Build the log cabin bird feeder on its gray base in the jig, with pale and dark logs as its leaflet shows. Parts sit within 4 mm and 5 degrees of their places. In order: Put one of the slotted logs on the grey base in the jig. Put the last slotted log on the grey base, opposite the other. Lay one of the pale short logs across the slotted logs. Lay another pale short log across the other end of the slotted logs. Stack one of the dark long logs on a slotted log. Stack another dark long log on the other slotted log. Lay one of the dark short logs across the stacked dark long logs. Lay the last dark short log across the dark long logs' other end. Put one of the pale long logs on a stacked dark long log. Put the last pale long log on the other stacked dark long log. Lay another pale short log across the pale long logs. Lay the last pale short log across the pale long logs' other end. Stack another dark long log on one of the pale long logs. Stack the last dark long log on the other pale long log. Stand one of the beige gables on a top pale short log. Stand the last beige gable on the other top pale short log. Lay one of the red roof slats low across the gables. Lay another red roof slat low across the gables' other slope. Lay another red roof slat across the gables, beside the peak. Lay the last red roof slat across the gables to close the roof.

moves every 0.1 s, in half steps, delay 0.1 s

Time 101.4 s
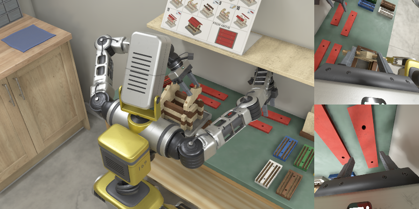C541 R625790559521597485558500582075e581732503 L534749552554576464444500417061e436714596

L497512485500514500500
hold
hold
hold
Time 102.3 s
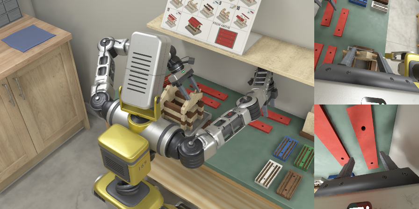C541 R625792559521597485558500582075e581733503 L533753549549577459437499422061e439717597

R500520500 L500514500
R500518500 L501512502
R500516500 L500508500
R500512500 L500504500
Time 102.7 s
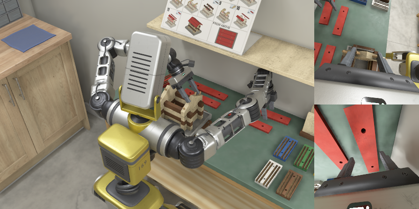C541 R625796559521597485558500582075e581735503 L533756549549577459437499422061e439717598

R500508500
hold
hold
hold
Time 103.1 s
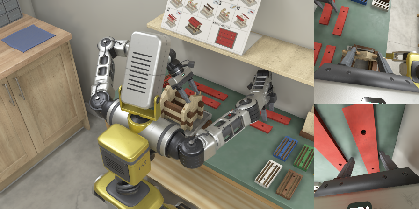C541 R625798559521597485558500582075e581736504 L533757549550577460437500422061e439717598

R500500500500500500460 L500502500500500500510
R500500500500500500460
R500500500500500500460
R500500500500500500490
R498492501500500500490 L500492500
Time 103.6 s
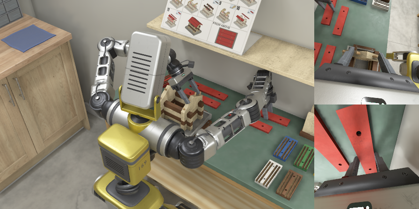C541 R625798559521597485558500582045e581736503 L533757549550577460437500422071e439718598

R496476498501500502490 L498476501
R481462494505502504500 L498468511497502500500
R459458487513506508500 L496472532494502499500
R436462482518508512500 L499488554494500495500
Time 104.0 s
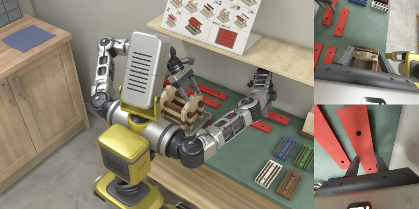C541 R623793559520597486558499581045e583733501 L533753550550576459437499423071e438717598

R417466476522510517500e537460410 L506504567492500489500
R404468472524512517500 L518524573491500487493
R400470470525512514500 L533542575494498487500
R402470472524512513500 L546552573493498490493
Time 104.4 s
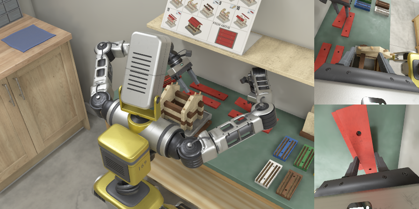C541 R606785554511599502564492576046e591725482 L534753564554570454436499423064e434725600

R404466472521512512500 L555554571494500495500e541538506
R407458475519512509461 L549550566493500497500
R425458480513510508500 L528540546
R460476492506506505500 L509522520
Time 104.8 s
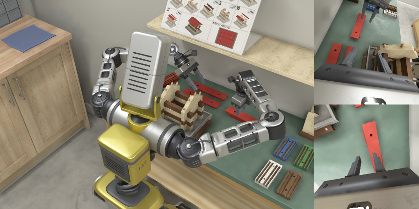C541 R585778548505598518571484568034e594721467 L545765579558565451436498423057e442734601

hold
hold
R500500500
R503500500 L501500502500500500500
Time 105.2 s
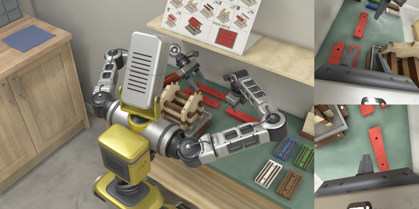C541 R580775547503598520574484566000e594720465 L546767582558565451437498423057e443736601

R510498503500498497500 L506498513
R522504507498498497533 L514498527499500498500
R538524512492496496500 L522514545498500497500
R553544519488494496540 L531534561499500496500
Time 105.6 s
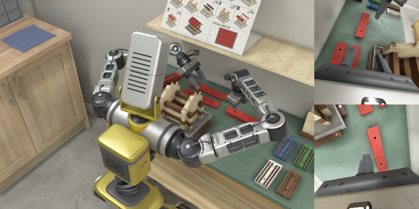C541 R583775548504598520573483567000e594720466 L548767585558564450437498423057e445736601

R559548524480492502526 L536552572499498496500
R556542524475494506500 L537558577499498496500
R538536519481496504500 L535558573499498496500
R520530511490498503500 L532556563499498496500
